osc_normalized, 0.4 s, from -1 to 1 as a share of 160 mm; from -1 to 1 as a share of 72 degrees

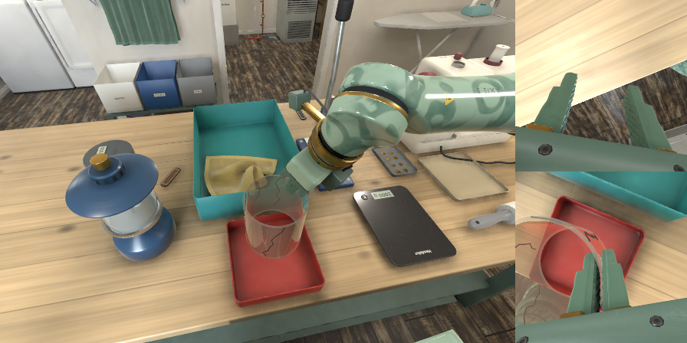R 384 -153 225, 33 19 -92, 53 -85 1, 5. L 416 425 241, 0 0 -100, -67 -74 0, 46. Base. Head -14 46. Camera 126 -20 553, 67 -17 -72, -25 -97 0

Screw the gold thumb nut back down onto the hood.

[0.023, 0.021, -0.119, 0.000, 0.000, 0.000, 1.00, 0.000, 0.000, 0.000, 0.000, 0.000, 0.000, 0.16, 0.000, 0.000, 0.000, 0.000, 0.000]
